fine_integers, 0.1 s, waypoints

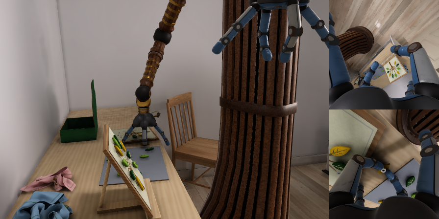R 308 -390 7, 1 -1 -100, 57 82 0, 13, tips 0 -16 164, 122 0 175, 0 17 164, -127 0 172. L 454 448 508, 0 0 -100, 50 87 0, 57, tips 0 38 179, 146 0 157, 0 -39 179, -146 0 158. Base. Camera 1084 837 545, -58 -78 -23, -80 60 -3
30846,-39040,660,9380,29861,-63,1320,0,-1604,16383,12176,2,17451,0,1676,16375,-12661,-2,17164,45425,44800,50768,8145,30319,5,5743,0,3834,17864,14601,1,15735,-1,-3868,17891,-14605,1,15751,0,0,0

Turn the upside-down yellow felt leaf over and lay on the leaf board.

30805,-39001,1839,9426,30009,28,0,0,-1143,16075,12137,2,17472,-3,957,15961,-12113,-1,17451,45413,44801,50776,8083,30329,-31,5781,0,3866,17947,14589,1,15745,-2,-3863,17907,-14598,1,15757,-17,-36,3
